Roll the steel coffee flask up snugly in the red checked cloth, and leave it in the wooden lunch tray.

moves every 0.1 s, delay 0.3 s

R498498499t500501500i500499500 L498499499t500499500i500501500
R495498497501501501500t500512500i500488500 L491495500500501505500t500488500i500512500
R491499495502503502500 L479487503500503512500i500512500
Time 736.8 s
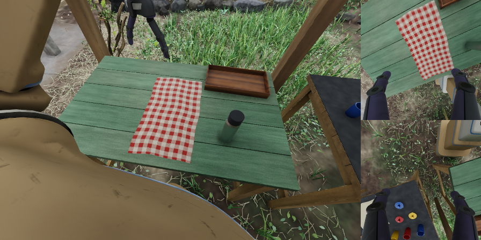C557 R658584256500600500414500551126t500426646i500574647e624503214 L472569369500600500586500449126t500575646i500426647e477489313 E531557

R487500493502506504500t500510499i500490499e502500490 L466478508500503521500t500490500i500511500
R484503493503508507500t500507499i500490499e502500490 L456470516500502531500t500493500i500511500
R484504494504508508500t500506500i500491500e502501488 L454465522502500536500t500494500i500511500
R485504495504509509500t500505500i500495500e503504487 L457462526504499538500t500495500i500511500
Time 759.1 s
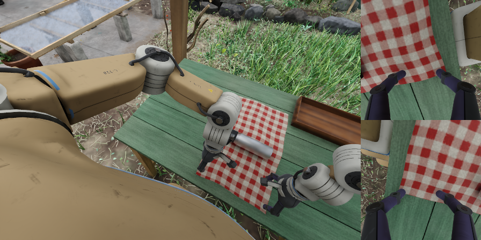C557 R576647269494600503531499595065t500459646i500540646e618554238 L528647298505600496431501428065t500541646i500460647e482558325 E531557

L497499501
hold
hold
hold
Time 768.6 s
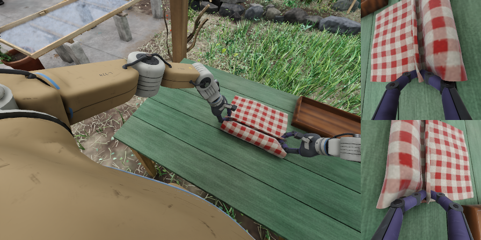C557 R610649320473584548549469581000t500504643i500520645e614561239 L556649352554584499450531419000t500505646i500490647e475563327 E531557

Rt500520485i500463480 Lt500474483i500541472
Rt500505495i500474490 Lt500488492i500525486
Rt500485502i500491499 Lt500506499i500502497
Rt500477503i500499501 Lt500514501i500491500
Rt500478503i500503502 Lt500515501i500489501
R498498498t500488501
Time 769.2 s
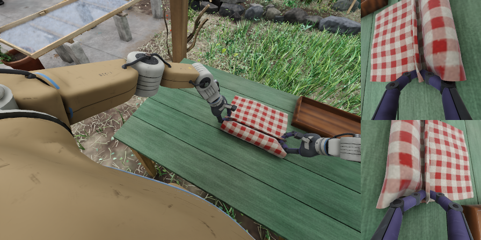C557 R610649320473584548549469581000t500502643i500518645e614561239 L556649352554584499450531419000t500506645i500490647e475563328 E531557

Rt500497500 Lt500503500i500496500
Ri500501500 Li500499500
hold
hold
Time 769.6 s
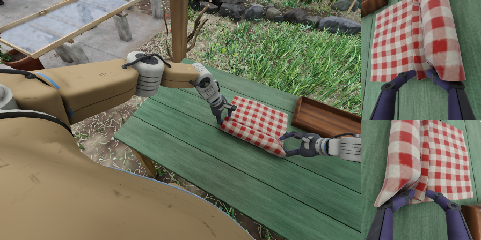C557 R610649320473584548549469581022t500479646i500518647e614561239 L556649352554584499450531419023t500521646i500481647e475563328 E531557

R501490497t500488501i500511500 Lt500510500i500491500
R504481495t500473500i500523500e508486497 L497497498t500511500
R506472490499500500500t500465499i500533500 L497495499t500511500i500493500
R508466484498500501500t500471499i500534499 L497494499t500508500
R509463477497500502500t500481499i500524499 L497494499
R510462469497501503500t500491500 L496492499t500500501
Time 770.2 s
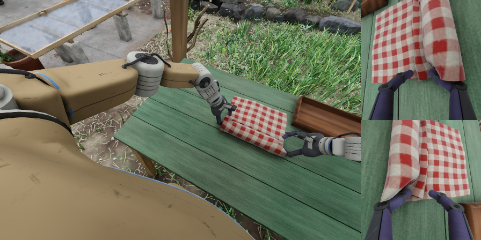C557 R611646319474584548549469581044t500467647i500529647e617558237 L556649352554584499450531419035t500526646i500475647e474563328 E531557

R508471464500506502500 L495491500t500496500
R505481460505513501500 L496490500t500495500
R502491459509519501500t500501500 L496490500
R500497458513524501500 L495490500
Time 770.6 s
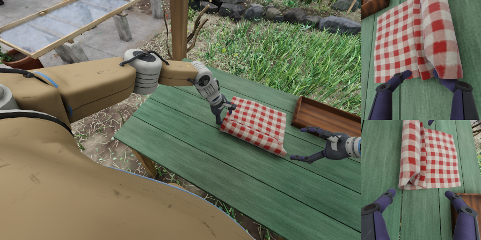C557 R615631309472585545551473582108t500437646i500562647e625548226 L555647352554584499450531419045t500533646i500472647e473562329 E531557

R498500458515526500500e499505436 L495490500e497493504
R497500459514525500500 L495490500e498492505
R497500460514525500500 L494490501
R498500460515526500500 L493490500499500500500
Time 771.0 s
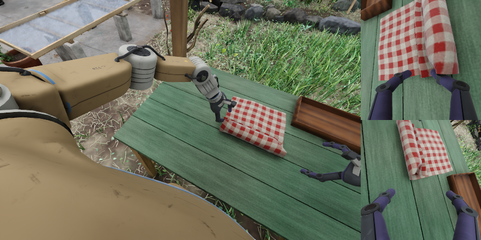C557 R618626295484579559568466565110t500436646i500563647e631549197 L554644353554584499450531419040t500529646i500472647e470560332 E531557

R498501459515527499500 L491490500
R499502458515527499500e485533486 L491489498499500501500
R499502459515527499500e481546493 L491489498
R500503458514527498500e473554494 L490489498499500501500
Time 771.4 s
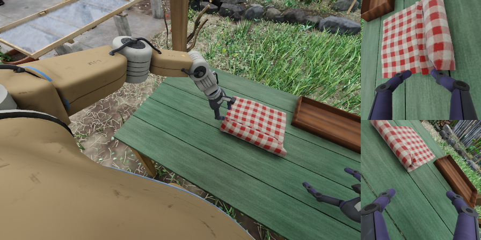C557 R618626275514563576587456520109t500437646i500563646e628551177 L552639354554584499451531419040t500529646i500472647e467557335 E531557

R499503463513524498500e466552489 L490490499499500500500
R498502469511521498500e456546477 L492491499499500500500
R498501471511521498500e445541468 L492492498
R499501466512524498500e433537465 L491491498499500501500
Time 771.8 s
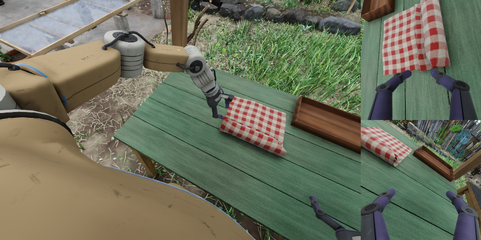C557 R619626258545547576587456476109t500437646i500563646e620567172 L549635353553585498450529418040t500529646i500472647e463555337 E531557

R499501461514527498500e425532469 L490489499498500501500
R500502459514527498500e424526479 L490489498
R500501459514528498500e427520488 L490489499499500500500
R499501461514527498500e432516499 L491490499499500501500
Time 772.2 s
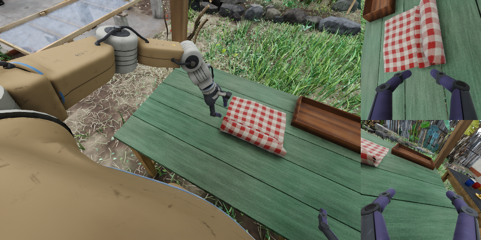C557 R620627244568535564573463442109t500437646i500563646e598583159 L545632353553585497450528418040t500529646i500472647e459553339 E531556

R499501462514527499500e437512506 L492491499499500501500
R500501461514527499500e440509512 L494493498
R500500463513526499500e446507517 L495494498499500500500
R500500468511522499500e457505518 L497495499
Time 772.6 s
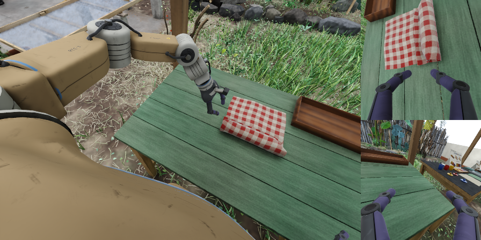C557 R621628225590522537542478412109t500437646i500563646e568592153 L542628353552585496450526417040t500529646i500472647e456550341 E531557

R500500477509516499500e471504516 L498497499
R500499487505509500500e485503510 L499498499
R500499496501503500500
hold
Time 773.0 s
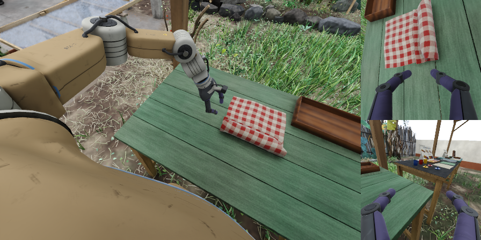C557 R622628210598518508509494401109t500437646i500563646e546594158 L540626352552586495450525417040t500529646i500472647e454549341 E531557

hold
hold
hold
R500499500 L500498499
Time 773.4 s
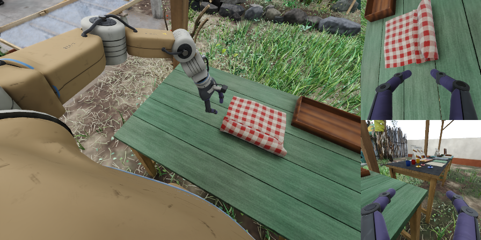C557 R622628205599517498498500400109t500437646i500563646e542595161 L540625352552586494450525417040t500529646i500472647e454549341 E531557

R500499501 L501498499
hold
L500499499
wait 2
B500500503
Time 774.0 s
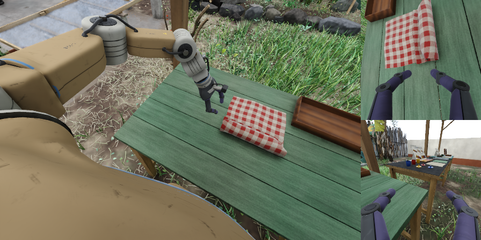C557 R622628206599517498498500400109t500437646i500563646e542595161 L540625352552586494450525417040t500529646i500472647e454549341 E531557

B500500509
B500500518
B501500528
B501500537
B501500544
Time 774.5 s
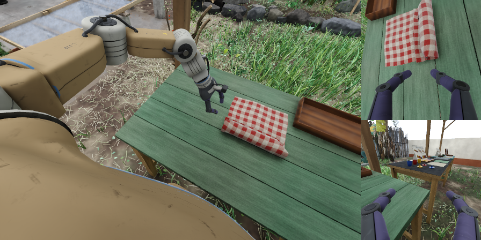C557 R622628206599517498498500400109t500437646i500563646e541595161 L540625352552586494450525417040t500529646i500472647e455549342 E531557

B501501552
B502501559
R499499499 B502500564
B501500569
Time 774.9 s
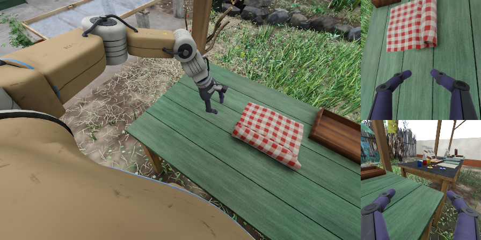C557 R622628206599517498498500400109t500437646i500563646e540595160 L540625352552586494450525417040t500529646i500472647e456549342 E531557

B501501575
B502501579
B502501579
B502500580
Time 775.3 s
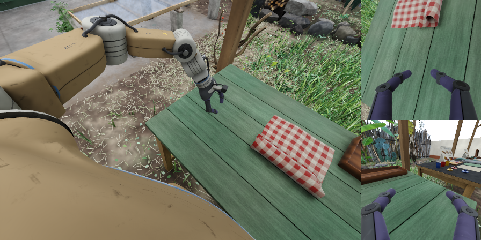C557 R622628205599517498498500400109t500437646i500563646e539595160 L540625352552586494450525417040t500529646i500472647e457549342 E531556

B502500580
B502501579
B502501577
B502500572
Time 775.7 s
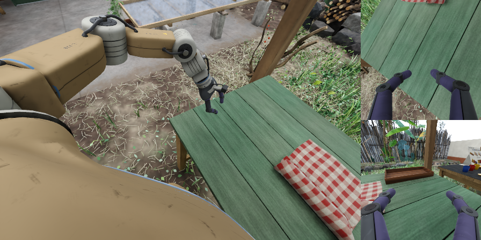C557 R622628205599517498498500400109t500437646i500563646e540595159 L540625352552585494450525417040t500529646i500472647e457549342 E531556

B502500568
B501501564
B501501555
B501500550
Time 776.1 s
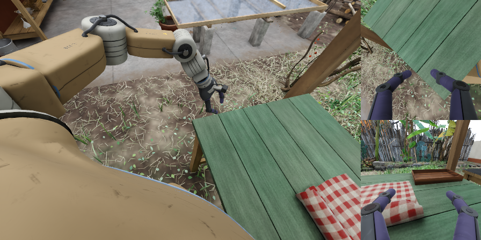C557 R622628205599517498498500400109t500437646i500563646e540595159 L540625352552585494450525417040t500529646i500472647e457549342 E531556

B501500542
B501500532
B501500524
B500500515
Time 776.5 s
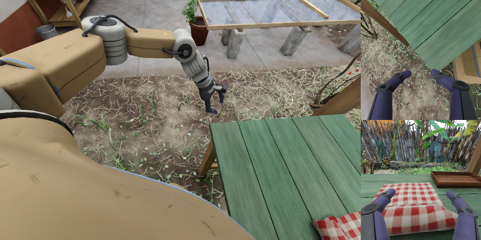C557 R622628205599517498498500400109t500437646i500563646e541595160 L540625352552585494450525417040t500529646i500472647e456549342 E531556

hold
hold
hold
hold
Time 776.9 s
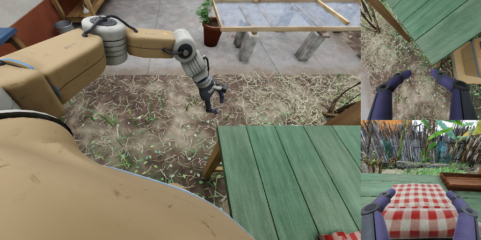C557 R622628205599517498498500400109t500437646i500563646e542595161 L540625352552585494450525417040t500529646i500472647e454549341 E531556

hold
E498500
E487500
E464500
E434500
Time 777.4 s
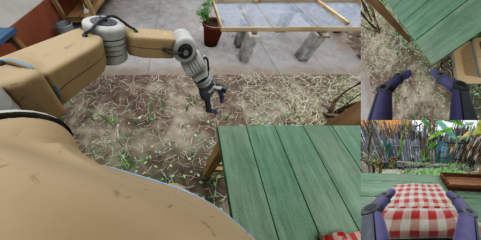C557 R622628205599517498498500400109t500437646i500563646e542595161 L540625352552586494450525417040t500529646i500472647e454549341 E531557

E404500
E377500
E356500
E343500
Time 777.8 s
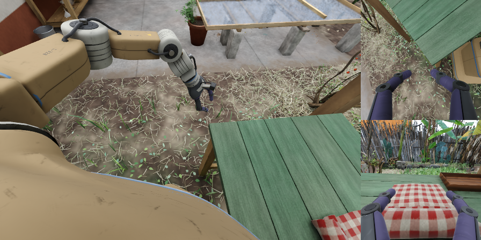C557 R625628221598517511511500401109t500437646i500563646e551595167 L525625357552586501461525411040t500529646i500472647e440549335 E524557

E339500
E343500
E354500
E373500
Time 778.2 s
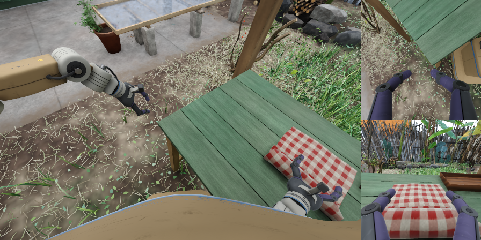C557 R610628293576517563564500423109t500437646i500563646e579595206 L452625350543586530517525405040t500529646i500472647e394549285 E490556

E399500
E429500
hold
hold
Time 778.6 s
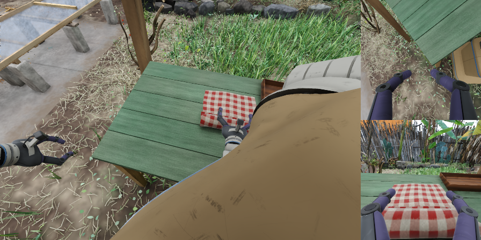C557 R551628348521517596598500478109t500437646i500563646e579595260 L391625297516586549572525435040t500529646i500472647e385549210 E453556

hold
hold
hold
hold
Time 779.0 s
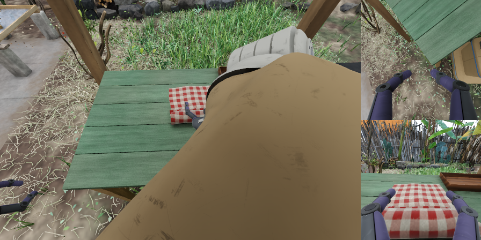C557 R522628357498517599600500502109t500437646i500563646e570595278 L379625269503586552585525454040t500529646i500472647e394549183 E439556

hold
R500504500
R499511500500499500500e495502495
R498519501e491502489
R498524501500499500500e487503487
R499520500e489503489
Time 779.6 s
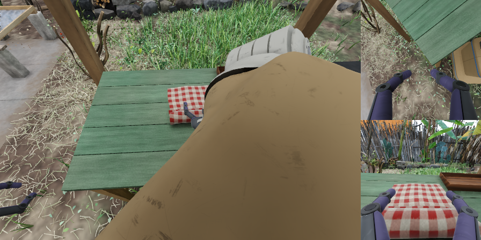C557 R521629357497517599600500503109t500437646i500563646e569595279 L379625268503586552585525454040t500529646i500472647e394549182 E438556

R500512501499499500500e493502493
R500505508e496502498
R500502517499500500500e497504507
R500503530
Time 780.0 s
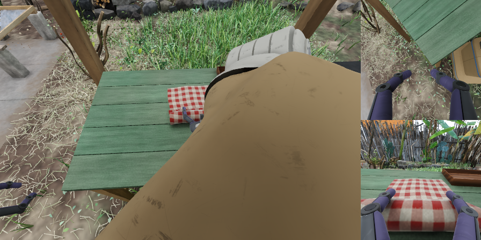C557 R520637358496517599600500505109t500437646i500563646e564597274 L379625268503586552585525454040t500529646i500472647e394549182 E438556

R499504540
R499503543
R500504543
R500504543t500500501
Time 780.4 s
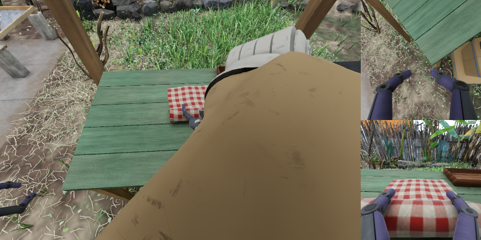C557 R519639366495517598600500505110t500437646i500563646e563598278 L379625268503585552585525454040t500529646i500472647e394549183 E438556

R500505545i500499501
R500505544
R499504543
R499501542i500499500e489502533
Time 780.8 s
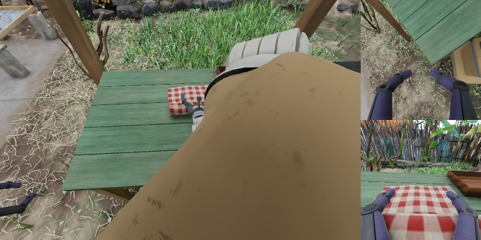C557 R518640385495518598600500505110t500436646i500564646e561602290 L379625268503585552585525454040t500529646i500472647e394549183 E438556

R499502542i500500499
R499502544t500500499
R499502542
R500500534
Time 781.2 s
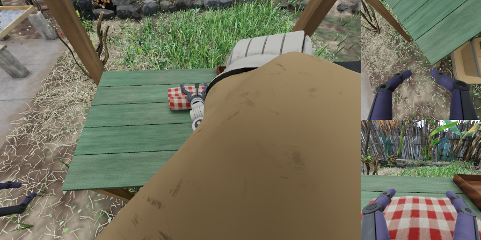C557 R518641401496519598600500505109t500436647i500563647e558603303 L379625268503585552585525454040t500529646i500472647e394549183 E438556

R501499523
R501496513
R501492506
R501485502
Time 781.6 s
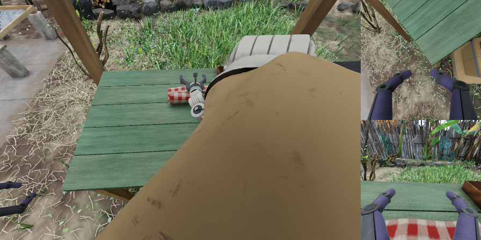C557 R517641421495521598600500505109t500437646i500563646e552602314 L379625268503586552585525454040t500529646i500472647e394549182 E438556

R501481498
R502486487e509498495
R501492476
R502495464
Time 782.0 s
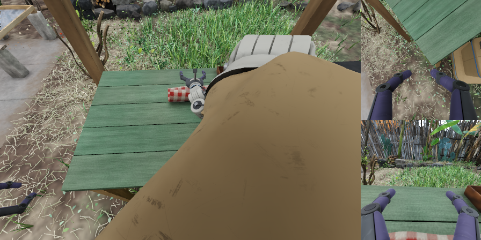C557 R517638424495519598600500505109t500436646i500563646e552602316 L379625268503586552585525454040t500529646i500472647e394549182 E438556

R502496454
R503496452
R503497453
R502497461
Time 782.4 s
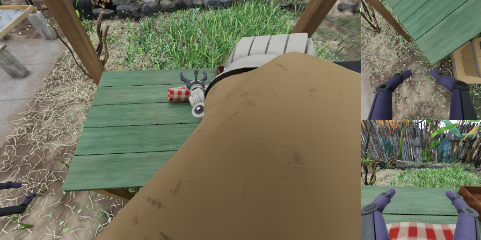C557 R517635415495518598600500505109t500436646i500563646e557602310 L379625268503586552585525454040t500529646i500472647e394549181 E438556

R502498471e505498484
R501499484e503499493
R501499495
hold
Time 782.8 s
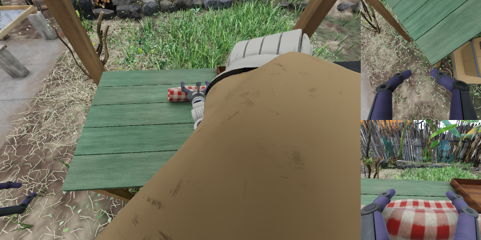C557 R518634396495518598600500505109t500436646i500563646e562601297 L379625268503586552585525454040t500529646i500472647e394549182 E438556

hold
R500506501
R499512502500501500500
R499511501
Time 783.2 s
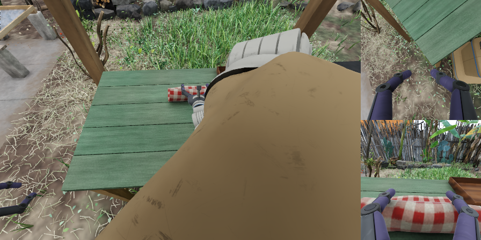C557 R518634392495517598600500505109t500436646i500563646e563601294 L379625268503586552585525454040t500529646i500472647e394549182 E438556

R500508501
R501504509
R501503519
R500505531t500500501i500500501
